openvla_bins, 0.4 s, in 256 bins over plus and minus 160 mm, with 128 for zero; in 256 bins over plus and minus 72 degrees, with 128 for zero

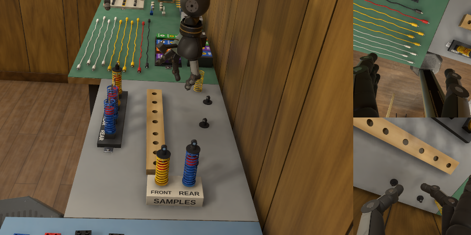R 19 -110 1064, -12 80 59, -55 -55 63, 33, tips 0 -27 145, 23 103 129, 0 25 146, -23 103 129. L -247 -409 1248, -8 83 55, 27 55 -79, 126, tips 0 76 145, 23 -74 147, 0 -74 147, -23 -74 147. Base. Camera 1451, 8 -83 -55

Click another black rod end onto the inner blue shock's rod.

174 173 135 128 128 128 68 128 128 128 128 128 128 128 128 128 128 128 128 128 128 128 128 128 128 255 128 128 128 128 128 128 128 128 128 128 128 128 128 128 128
